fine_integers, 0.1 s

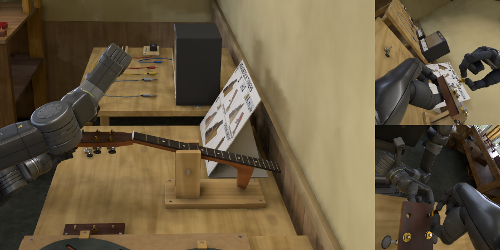R 468 62 226, 0 0 -100, -77 64 0, 1, tips 18 34 106, 19 56 108, 7 45 63, -10 42 56, -22 42 51. L 457 61 172, 95 -19 25, -19 -98 -2, 5, tips 14 -32 124, 15 -60 126, 7 -45 63, -10 -43 56, -22 -42 51. Base. Camera 295 -1468 865, 28 88 -39, 96 -30 2
46813,6219,22641,-13271,28441,35,147,1780,3412,10634,1915,5626,10829,675,4493,6259,-974,4245,5629,-2168,4157,5139,45713,6141,17226,18260,-1982,23687,518,1423,-3240,12439,1546,-6028,12556,670,-4487,6288,-990,-4305,5602,-2174,-4155,5117,0,0,0

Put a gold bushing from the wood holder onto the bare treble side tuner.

46841,6263,22211,-13269,28442,33,0,1855,4174,10248,2041,4771,10330,674,4495,6250,-981,4258,5594,-2133,4164,5155,45686,6186,17332,18248,-1992,23705,0,1726,-5099,11839,1865,-4125,11840,663,-4439,6332,-1005,-4246,5621,-2105,-4065,5188,-6,4,-1
